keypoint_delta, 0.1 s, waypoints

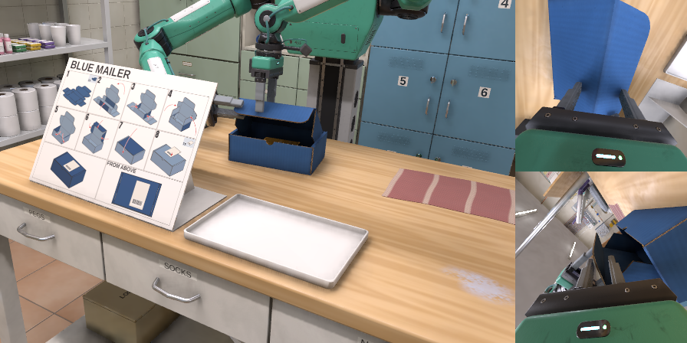R -32 322 1176, 94 0 -34, 16 88 45, 28. L 33 310 1181, -2 100 -8, -35 -8 -93, 73. Base. Camera 468, 2 39 92, 100 -4 0

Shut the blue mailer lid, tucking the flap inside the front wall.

R500496499501499503498504494 L500500500502501504499500496 B500500500
